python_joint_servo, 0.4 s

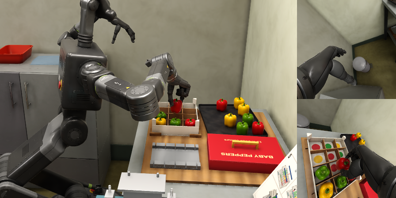R joints 107 75 -83 137 79 -70 41, 402 -222 926, 0 0 -100, 91 40 0, 26, tips 15 18 124, 15 74 126, 6 45 63, -10 43 56, -22 42 51. L joints -45 80 102 123 96 -99 24, 323 432 1051, 0 0 -100, -100 0 0, 96, tips 15 12 123, 21 -106 124, 4 -106 125, -13 -107 122, -28 -104 102. Torso joints 184. Base. Camera -146 -1572 1517, 28 89 -37, 96 -29 1
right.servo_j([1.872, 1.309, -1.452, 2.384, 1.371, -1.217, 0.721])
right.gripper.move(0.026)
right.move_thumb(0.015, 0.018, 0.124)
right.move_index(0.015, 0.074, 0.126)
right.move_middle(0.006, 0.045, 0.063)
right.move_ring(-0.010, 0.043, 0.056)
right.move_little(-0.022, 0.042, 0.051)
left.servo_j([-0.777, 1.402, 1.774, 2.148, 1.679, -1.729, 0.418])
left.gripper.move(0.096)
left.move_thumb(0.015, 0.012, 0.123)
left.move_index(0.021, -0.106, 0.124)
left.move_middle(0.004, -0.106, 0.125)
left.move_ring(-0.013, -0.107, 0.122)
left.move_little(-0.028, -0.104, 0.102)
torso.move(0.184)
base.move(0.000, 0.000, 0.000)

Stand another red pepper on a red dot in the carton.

right.servo_j([1.835, 1.332, -1.557, 2.414, 1.250, -1.132, 0.751])
right.gripper.move(0.011)
right.move_thumb(0.016, 0.028, 0.124)
right.move_index(0.016, 0.065, 0.124)
right.move_middle(0.006, 0.044, 0.063)
right.move_little(-0.021, 0.042, 0.051)
